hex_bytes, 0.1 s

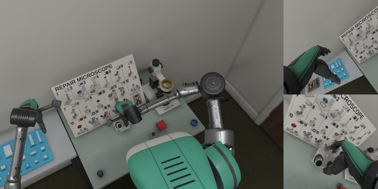R -73 1107 580, 1 100 0, -42 0 91, 73, tips 15 3 124, 24 91 125, 6 91 125, -10 40 66, -21 39 59. L -380 888 458, 0 100 0, 48 0 -88, 96, tips 15 12 123, 21 -106 124, 4 -106 125, -13 -107 122, -28 -104 102. Base. Camera 1229, 2 84 54, 100 -2 0

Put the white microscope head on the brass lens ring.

7F78018668008008003BA800800800800800800800800800800800800800800800800800800800800800000800800800800800800800800800800800800800800800800800800
